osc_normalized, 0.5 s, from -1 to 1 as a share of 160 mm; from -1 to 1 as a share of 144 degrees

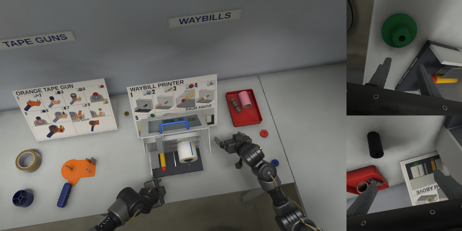R 613 -259 118, 71 0 -70, 13 98 13, 110. L 534 120 66, 27 -36 -89, 95 -7 31, 50. Camera 300 134 1293, 40 -16 -90, -40 -92 -2

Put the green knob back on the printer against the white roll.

[0.000, 0.000, 0.000, 0.000, 0.000, 0.000, -1.00, 0.005, 0.180, -0.098, 0.149, 0.051, -0.206, 0.09]
